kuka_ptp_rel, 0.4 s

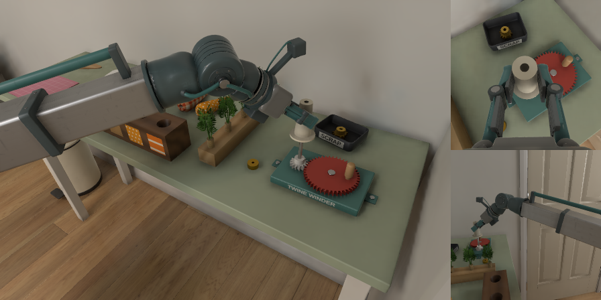R joints 46 100 143 143 12 -52 164, 709 -620 154, 64 -42 -65, -55 -84 0, 29. Torso joints 479. Base. Camera 208 -781 492, 63 45 -63, 53 -84 -7

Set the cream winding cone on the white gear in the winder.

PTP_REL {A1 0.03, A2 -3.11, A3 -2.8, A4 -2.8, A5 0.60, A6 3.04, A7 -0.92}
GRIP(21.6)
